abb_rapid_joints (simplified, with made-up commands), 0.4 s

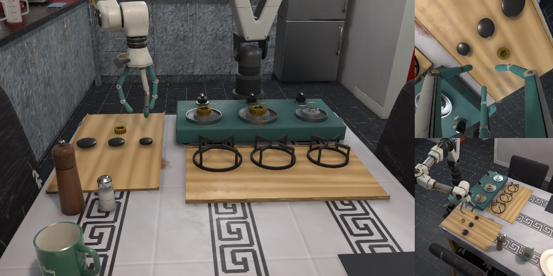R joints 80 96 -88 99 -90 79 -4, 375 -537 87, -1 1 -100, -99 -12 1, 65, tips 0 -39 200, 33 19 199, -34 19 199. Torso joints 318. Base. Camera 1538 -694 549, -86 28 -44, 30 95 1
MoveAbsJ [80.3,96.1,-88.0,99.4,-90.3,79.0,-3.9], v10, fine, tool0;
g_MoveTo 64.5;
Set_thumb [0.0,-38.8,199.7];
Set_index [33.2,19.5,199.2];
Set_middle [-33.5,19.4,199.5];
Set_torso [317.6];
Set_base [0.0,0.0,0.0];

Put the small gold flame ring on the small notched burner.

MoveAbsJ [76.3,99.0,-90.9,90.7,-87.9,71.8,-17.4], v300, fine, tool0;
g_MoveTo 64.3;
Set_thumb [0.0,-38.5,199.7];
Set_index [32.9,19.8,199.2];
Set_middle [-33.6,19.8,199.5];
Set_base [0.0,-0.1,0.0];
